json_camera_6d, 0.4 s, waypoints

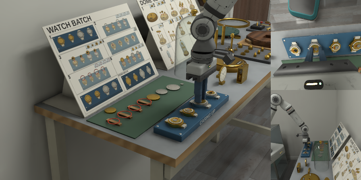R 201 22 1194, 2 91 41, -58 34 -74, 18. Camera 565, -1 -91 -41
{"arm": {"position": [0.201, 0.022, 1.194], "rotation": [0.812, 0.225, -0.539, -0.584, 0.343, -0.736], "gripper": 0.018}}

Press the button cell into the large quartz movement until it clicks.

{"arm": {"position": [0.202, 0.020, 1.193], "rotation": [0.812, 0.226, -0.538, -0.584, 0.342, -0.736], "gripper": 0.006}}
